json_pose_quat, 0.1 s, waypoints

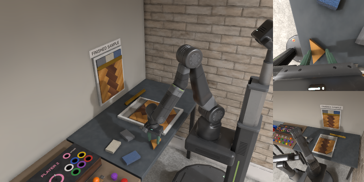R 324 255 28, 0 -1 -100, 100 -2 0, 48. Base. Camera -152 1126 946, 49 -72 -49, -84 -54 -5
{"arm": {"position": [0.324, 0.255, 0.028], "rotation": [0.000, 0.714, 0.701, -0.004], "gripper": 0.048}, "base": [0.000, 0.000, 0.000]}

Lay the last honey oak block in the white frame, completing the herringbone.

{"arm": {"position": [0.324, 0.255, 0.038], "rotation": [0.000, 0.714, 0.701, -0.003], "gripper": 0.043}}
